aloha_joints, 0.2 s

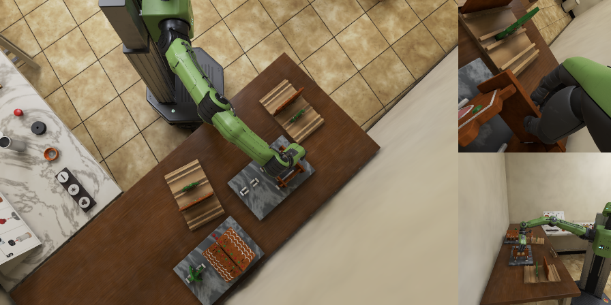R joints -45 122 42 67 72, 522 -610 114, 21 -24 -95, 64 77 -6, 3, tips 18 43 122, 22 62 123, 5 59 121, -12 70 122. Torso joints 539. Base. Camera 261 -776 1397, 1 16 -99, 100 -3 0
[-0.785, 2.137, 0.729, 1.163, 1.256, 0.03, 0.018, 0.043, 0.122, 0.022, 0.062, 0.123, 0.005, 0.059, 0.121, -0.012, 0.070, 0.122, 0.539, 0.000, 0.000, 0.000]

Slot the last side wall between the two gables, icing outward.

[-0.786, 2.119, 0.771, 1.116, 1.238, 0.00, 0.018, 0.055, 0.117, 0.021, 0.054, 0.122, 0.005, 0.053, 0.119, -0.012, 0.070, 0.122, 0.539, 0.000, 0.000, 0.000]
